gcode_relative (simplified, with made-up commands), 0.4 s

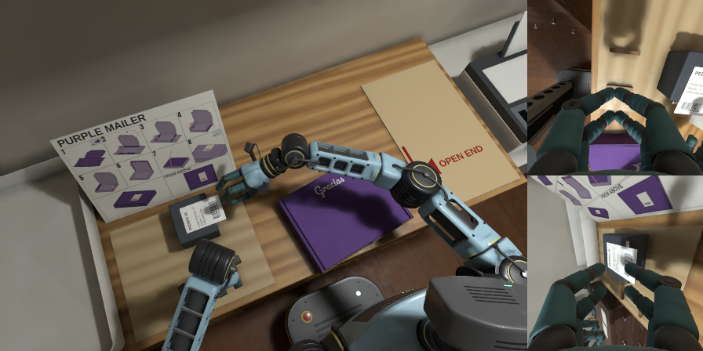R 521 261 146, 2 83 -55, -1 -55 -83, 25, tips 19 -21 131, 19 20 131, -19 21 131, -19 -20 131. L 325 340 160, 0 1 -100, 99 11 0, 0, tips 19 6 131, 19 -7 131, -19 -7 130, -19 6 130. Base. Camera 201 285 1030, 35 -14 -93, -38 -92 0

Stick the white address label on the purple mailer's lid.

T1 G91 G1 X-3.7 Y12.9 Z-43.9 A0.2 B-0.1 C0.0 S25.1
